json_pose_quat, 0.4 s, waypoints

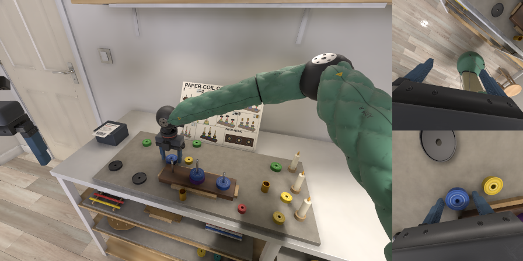R 764 85 34, 0 0 -100, -34 -94 0, 67. L 447 364 326, 0 0 -100, 0 -100 0, 110. Camera 150 2 585, 83 -3 -55, -4 -100 0
{"right": {"position": [0.764, 0.085, 0.034], "rotation": [0.001, 0.985, -0.173, 0.001], "gripper": 0.067}, "left": {"position": [0.447, 0.364, 0.326], "rotation": [0.001, 1.000, 0.000, 0.000], "gripper": 0.110}}

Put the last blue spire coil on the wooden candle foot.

{"right": {"rotation": [-0.001, 0.985, -0.173, -0.001], "gripper": 0.041}, "left": {"rotation": [-0.001, 1.000, 0.000, -0.001]}}
